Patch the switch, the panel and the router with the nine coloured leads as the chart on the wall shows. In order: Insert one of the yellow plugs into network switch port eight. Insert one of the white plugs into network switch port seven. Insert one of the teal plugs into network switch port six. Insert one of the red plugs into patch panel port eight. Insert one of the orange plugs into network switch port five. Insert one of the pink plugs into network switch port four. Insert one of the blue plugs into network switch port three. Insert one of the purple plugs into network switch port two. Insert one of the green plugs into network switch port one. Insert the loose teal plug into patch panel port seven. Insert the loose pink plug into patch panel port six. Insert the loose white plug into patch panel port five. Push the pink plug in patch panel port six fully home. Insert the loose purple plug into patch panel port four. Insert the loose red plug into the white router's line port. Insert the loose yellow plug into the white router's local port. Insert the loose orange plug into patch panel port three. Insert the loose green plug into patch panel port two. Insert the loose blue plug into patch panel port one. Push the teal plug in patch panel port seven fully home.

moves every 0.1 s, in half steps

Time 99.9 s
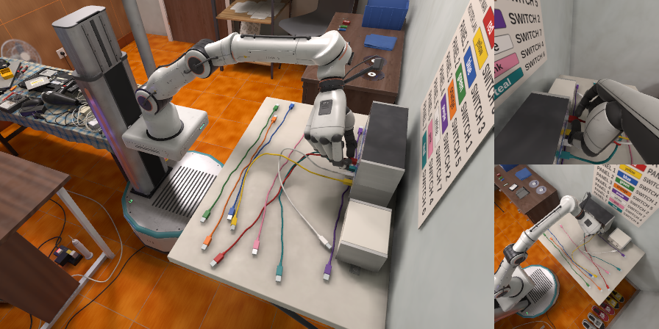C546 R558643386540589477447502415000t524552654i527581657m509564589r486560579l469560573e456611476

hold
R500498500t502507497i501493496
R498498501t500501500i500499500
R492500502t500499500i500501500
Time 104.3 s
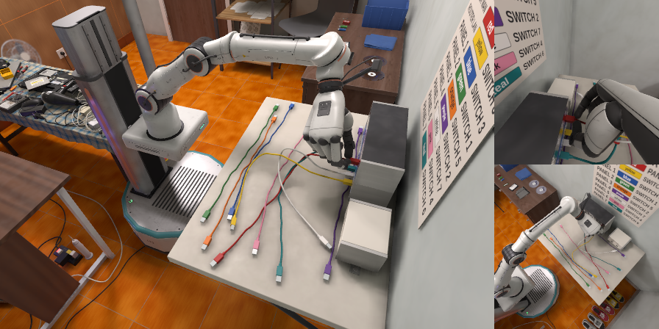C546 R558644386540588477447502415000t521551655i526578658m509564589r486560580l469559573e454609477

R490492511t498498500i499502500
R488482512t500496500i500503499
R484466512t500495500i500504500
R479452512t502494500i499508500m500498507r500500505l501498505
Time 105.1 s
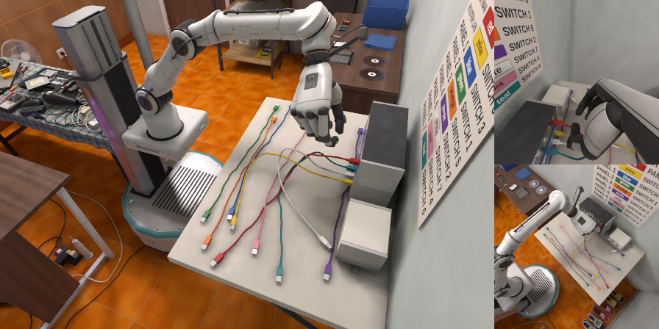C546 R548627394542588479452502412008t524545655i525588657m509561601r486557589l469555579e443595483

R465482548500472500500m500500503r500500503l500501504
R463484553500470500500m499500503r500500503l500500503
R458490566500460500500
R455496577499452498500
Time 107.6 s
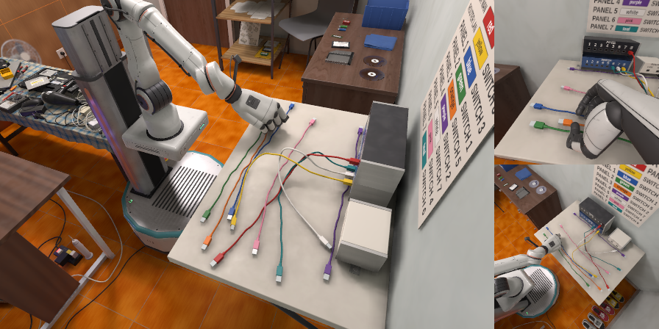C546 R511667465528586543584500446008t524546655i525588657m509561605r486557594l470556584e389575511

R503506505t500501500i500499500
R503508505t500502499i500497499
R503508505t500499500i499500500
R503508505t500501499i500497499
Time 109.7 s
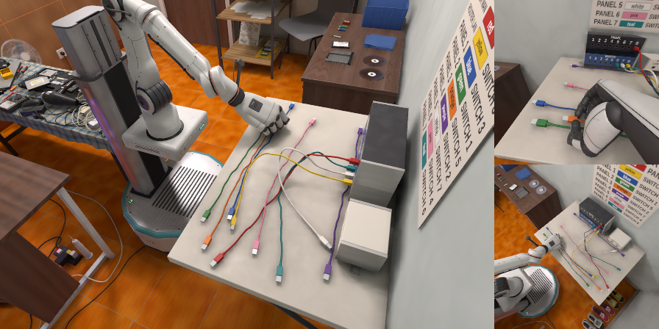C546 R513672468528586543584500446000t525551654i526581656m509562603r486557592l470556583e390575510

Rm500500495r500500496l501501496
Rm500500496r500500496l501501496
R500498500t501513494m500500496r500500496
R500494500m500500496r500501496l501501497
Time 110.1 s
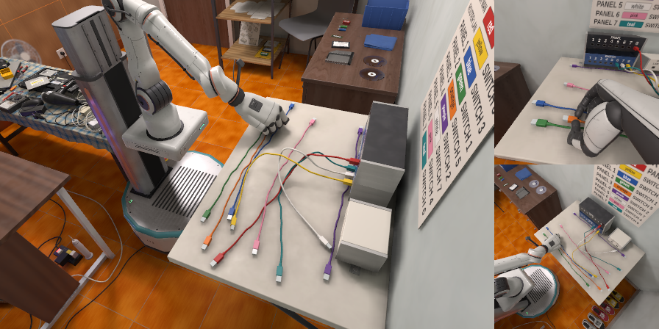C546 R513672468528586543584500446000t525551654i526581657m509562597r486557587l470557578e390575510

R500486500m500500496r500501496l500501497
R500478500m500500496r500501496l500501497
R498472501m500500496r499501496l500501497
R498472501m500501496l500501497
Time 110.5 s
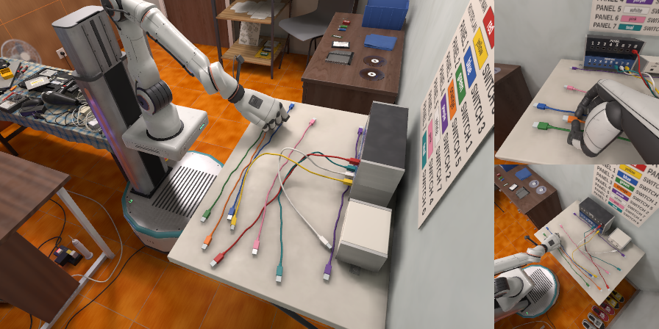C546 R513668468528586543584500445000t525551654i526581657m509562592r486558582l470558574e389575511

R500472500
R500478500m500502498r500502498l500501499
R499488498
hold
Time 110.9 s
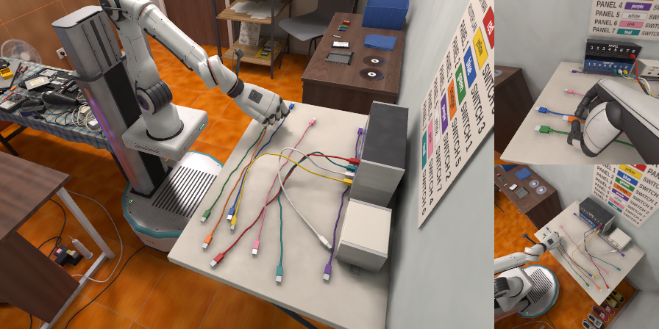C546 R513664468528586543584500446000t525551654i526581657m509564589r486560580l469559572e387575512

R500500500502500499500
hold
hold
hold
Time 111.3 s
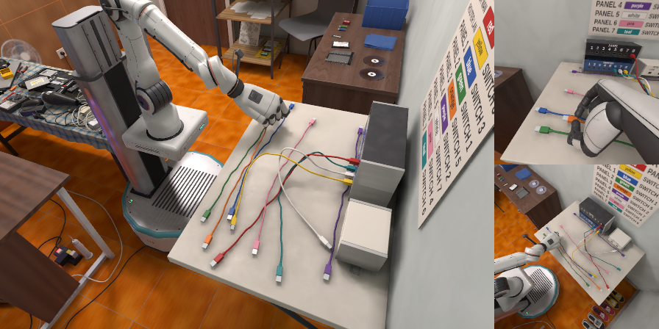C546 R513664468528586543584500445000t525551654i526581657m509564589r486560580l469559572e387575512

R516492483500508500500
R536486463500518500500
R548482451498526501500
R554482446497532499500
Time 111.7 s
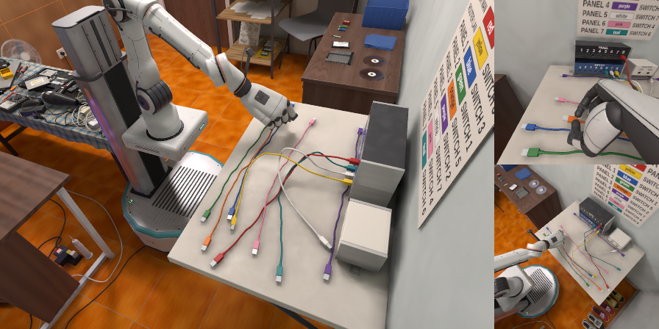C546 R522661460534586539575501434000t525551654i526581657m509564589r486560580l469559572e391575509

R555482447497534499500
R551484449497534499500
R547486454497534499500
R540488459497532499500
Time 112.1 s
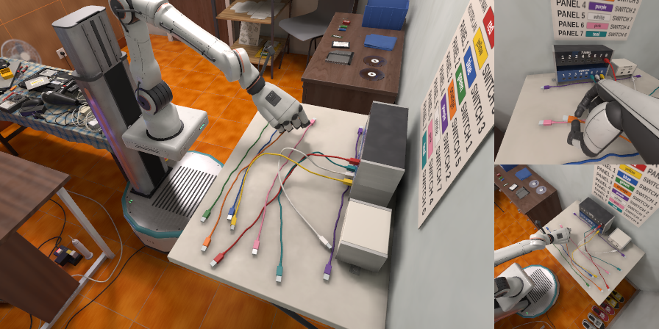C546 R533658449541586530556501417000t525551654i526581657m509564589r486560580l469559572e398575505

R537490462496530497500
R536492463497530499500
R534494464497530499500
R533496462497534499500
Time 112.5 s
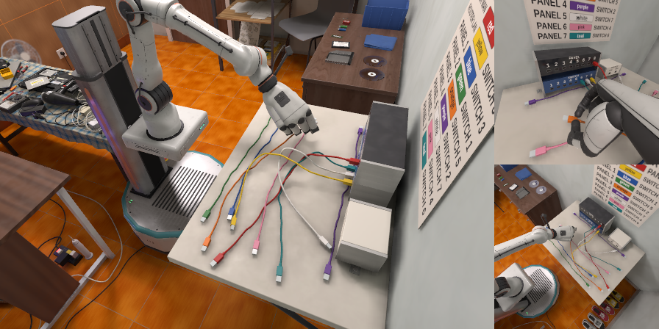C546 R541657440547586519537501407000t525551654i526581657m509564589r486560580l469559572e405576502

R534498464497536499500
R533496462496538500500
R532498460496540500500
R528498460497540499500
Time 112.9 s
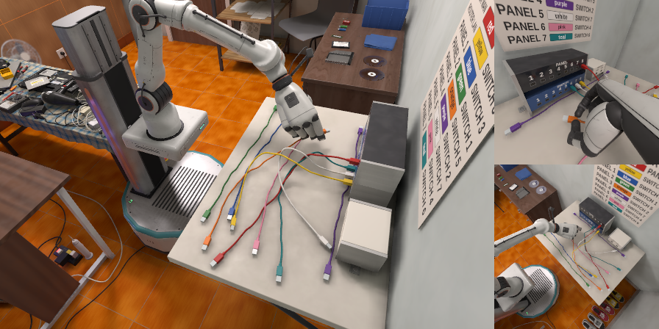C546 R549657431550586505509500400000t525551654i526581657m509564589r486560580l469559572e415579499

R524502462498538501500
R519502465498538501500
R514506464498538501500
R508508465497538499500
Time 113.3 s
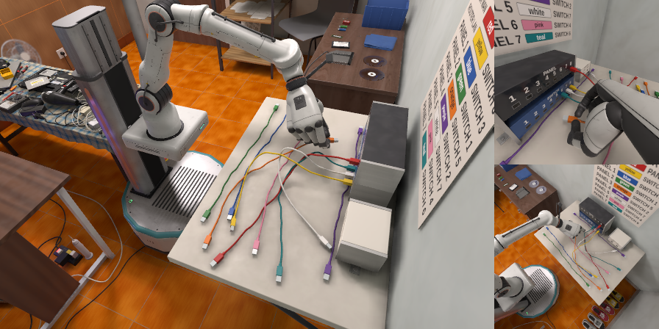C546 R553659422549587490481500402000t525551654i526581657m509564589r486560580l469559572e427583496

R500510467498538501500
R501512464498538501500
R506514462498538501500
R520516462498532501500
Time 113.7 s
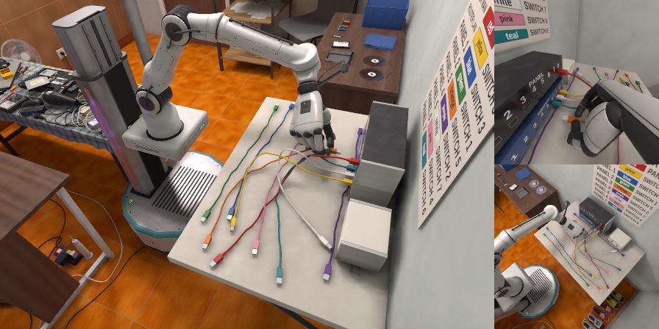C546 R554662414544587477455499411000t525551654i526581657m509564589r486560580l469559572e439590493

R536514465498524501500
R541510470498514501500
R534506479
R519500489499502498500
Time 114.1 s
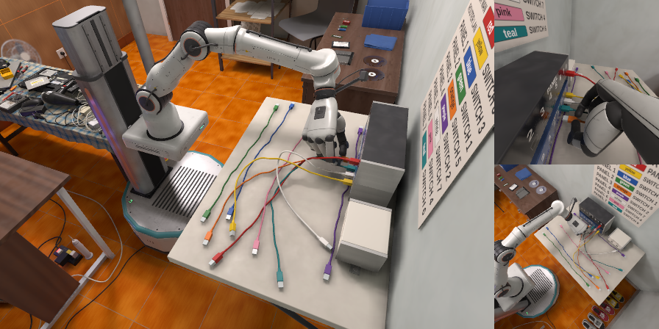C546 R562664408541587473447499415000t525551654i526581657m509564589r486560580l469559572e451601488

hold
Rt501511495i502489494r499501499
Rt500507497i501493496
Rt500506498i501494497
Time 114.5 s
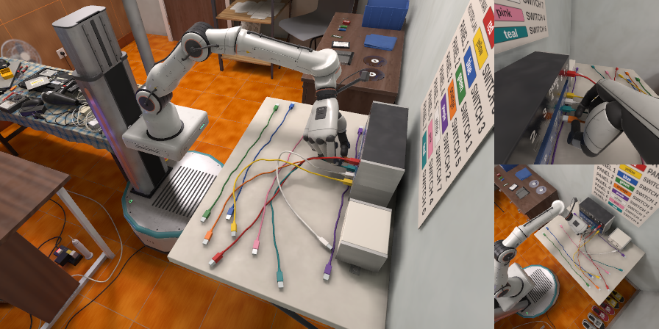C546 R562664408541587473447499416000t525551654i526581657m509564589r485561579l469559572e452602488

hold
hold
Rr500501500
Ri501493497
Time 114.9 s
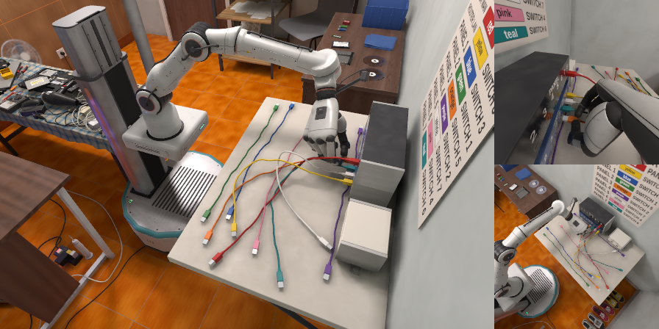C546 R562664408541587473447499415000t525551655i526581657m509564589r485561579l469560572e452602488

Rt500507497
Rt501507497
R499498498500502500500t501508497i502492496
R504498498501506502500
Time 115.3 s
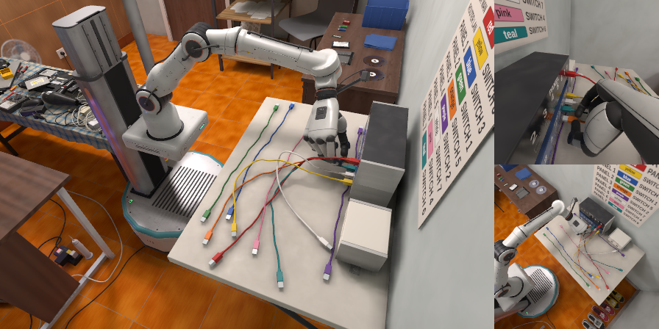C546 R563664407541587472446499416000t525551655i526581657m509564589r486561579l469560572e453602488

R505498497503506501500
R504500498t500509496i501491495
Rt500510496i501490495
Rt501510495
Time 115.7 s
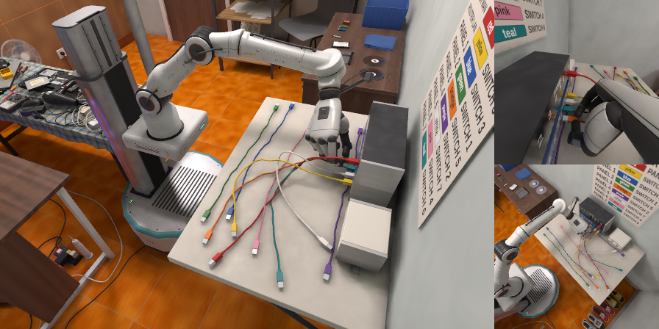C546 R563664407540588472444499417000t525552655i526581657m509564589r486561579l469560572e455605487

hold
Rt501511495i502489494
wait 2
R500496500499500503500
R502494499
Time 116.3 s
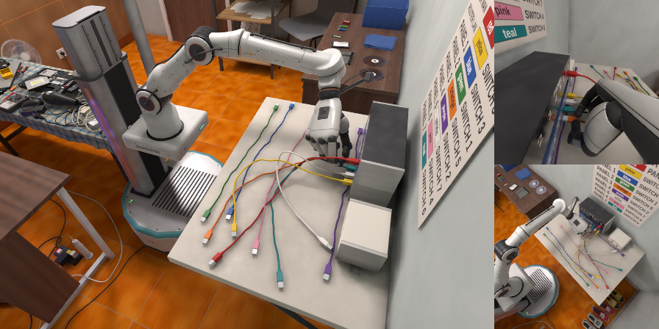C546 R564664407539588472444499417000t525552655i526581657m509564589r486561579l469560572e455605487

R503496501499500503500
R502498499
R504498498
R503498496
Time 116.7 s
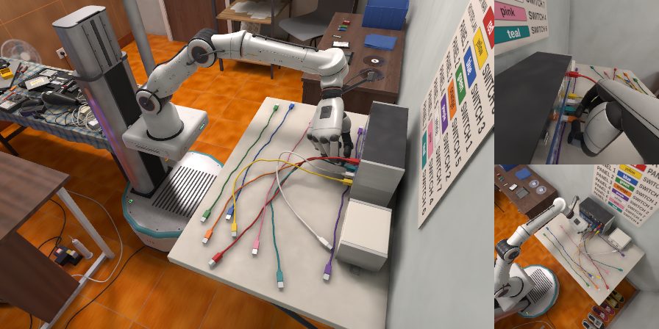C546 R565664407538588472444498417000t525552655i526581657m509564589r486561579l469560572e457607487

hold
R502498499
R504498498
R505498497t502512494i503487493
